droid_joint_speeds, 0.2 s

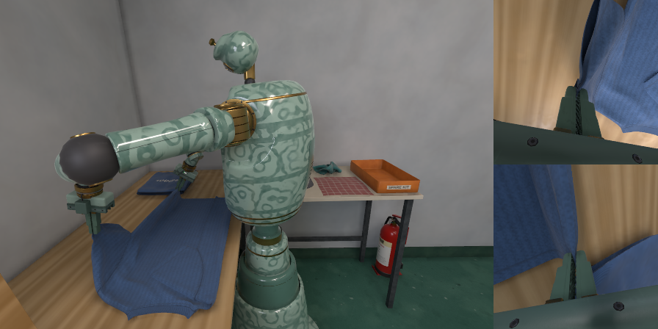R joints 81 41 -114 106 -161 59 -27, 499 -176 877, 50 11 -86, 84 19 51, 4. L joints 89 63 -101 105 -128 85 -57, 468 344 969, 13 3 -99, -97 -22 -14, 3. Torso joints 390. Base. Camera -156 820 1357, 26 -92 -31, -97 -25 -4

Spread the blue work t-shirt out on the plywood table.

[0.01, -0.04, 0.03, -0.10, 0.09, -0.05, -0.06, 0.95, 0.01, 0.01, 0.00, 0.03, -0.01, 0.01, 0.02, 0.95, 0.000, -0.031, -0.007, 0.00]
